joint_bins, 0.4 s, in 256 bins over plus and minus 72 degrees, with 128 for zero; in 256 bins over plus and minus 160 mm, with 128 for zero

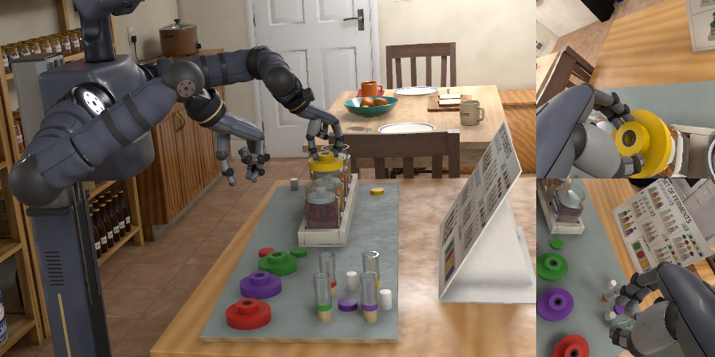R joints 34 79 -6 103 101 -85 -20, 460 -411 286, 0 1 -100, 77 64 0, 24, tips 15 27 124, 24 66 125, 6 66 125, -10 40 66, -21 39 60. L joints 94 24 -92 100 59 -102 109, 567 92 194, 0 0 -100, -81 -59 0, 37, tips 15 -20 124, 24 -72 125, 6 -71 125, -10 -43 56, -22 -42 51. Torso joints 675. Base. Camera 753 -1741 669, -17 95 -28, 98 16 -8

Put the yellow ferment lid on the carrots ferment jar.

128 128 128 128 128 128 128 64 128 128 128 128 128 128 128 128 128 128 128 128 128 128 128 125 129 127 129 125 131 130 53 129 116 123 128 135 126 128 135 126 128 128 129 128 128 128 128 128 128 128
